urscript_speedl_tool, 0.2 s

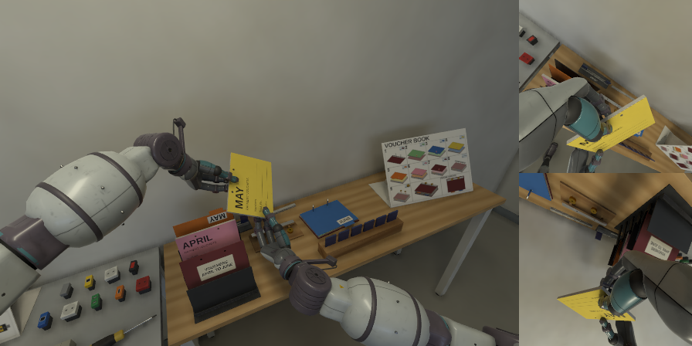R -40 523 555, -27 -57 78, -51 77 39, 5, tips 22 43 153, 34 68 155, 9 68 155. L -135 431 619, 86 47 21, 51 -76 -39, 3, tips 21 -44 153, 34 -68 155, 8 -68 154. Base. Camera 822, -6 55 83, 99 10 0

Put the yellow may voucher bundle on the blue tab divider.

speedl(in_tool([0.020, -0.001, -0.008, 0.00, 0.00, 0.00]), a=5) # right
rq_move(255) # right
set_thumb([0.008, 0.073, -0.036]) # right
set_index([-0.008, -0.037, -0.017]) # right
set_middle([-0.006, -0.030, -0.017]) # right
speedl(in_tool([0.001, -0.001, 0.019, 0.00, 0.00, 0.00]), a=5) # left
rq_move(248) # left
set_thumb([-0.003, 0.080, 0.025]) # left
set_index([0.008, -0.038, 0.013]) # left
set_middle([0.002, -0.035, 0.013]) # left
set_base([0.000, 0.000, 0.00])
